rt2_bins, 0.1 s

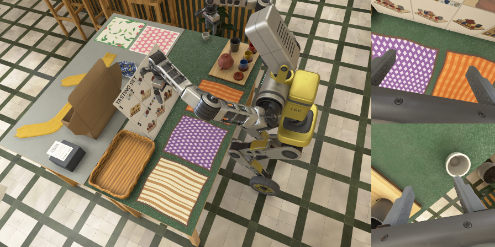R 526 -371 109, 0 2 -100, 83 -56 -1, 62. L 520 237 220, 0 0 -100, 0 -100 0, 110. Base. Camera 34 868 1186, 29 -44 -85, -91 -40 -10

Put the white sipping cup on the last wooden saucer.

0 136 125 123 127 129 126 111 128 128 128 128 128 128 0 128 128 128
